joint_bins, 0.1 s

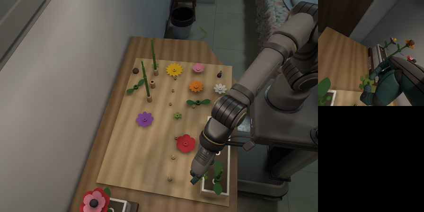R joints -17 19 37 93 -8 36 -4, 374 404 233, -2 1 -100, 53 85 0, 6, tips 15 25 91, 15 50 92, 6 38 53. Torso joints 573. Base. Camera 411 587 878, 16 -51 -85, -98 -18 -7

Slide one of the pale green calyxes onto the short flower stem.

133 118 132 135 139 129 120 0 128 128 128 128 128 128 128 128 128 128 128 128 128
